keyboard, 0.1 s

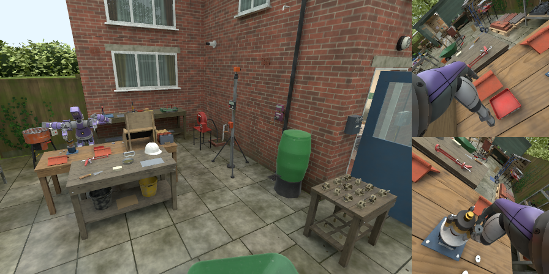R -2152 1120 2919, -1 100 0, 44 0 -90, 20, tips 22 30 124, 24 66 125, 6 63 125, -10 40 61. L -1780 1000 3088, 0 100 0, -41 0 91, 72, tips 15 12 123, 15 -106 124, 6 -44 74, -10 -40 66. Base. Camera 2097, 0 34 94, 100 -1 0

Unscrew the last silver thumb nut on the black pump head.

R> f1 e10 z3 index 0 2 0 middle 0 1 1
